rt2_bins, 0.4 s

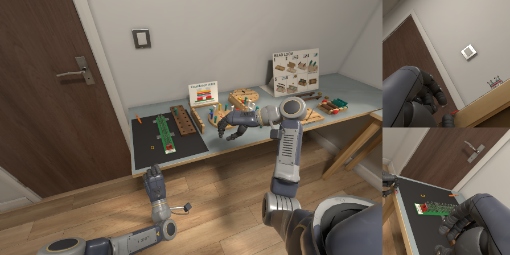R 493 -293 172, 22 27 -94, 60 72 35, 14, tips 15 32 124, 21 62 126, 3 62 125, -13 62 122, -27 64 110. L 555 -13 5, 98 0 -21, -21 1 -98, 6, tips 17 -32 107, 18 -62 108, 6 -44 74, -10 -40 66, -21 -39 59. Base. Camera 113 -28 597, 72 -24 -65, -32 -95 0

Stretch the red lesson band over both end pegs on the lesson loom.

0 128 128 128 128 128 128 217 128 128 128 128 128 128 128 128 128 128 128 128 128 128 128 132 127 126 128 128 128 241 128 128 128 128 128 128 128 128 128 128 128 128 128 128 128 128 128 128
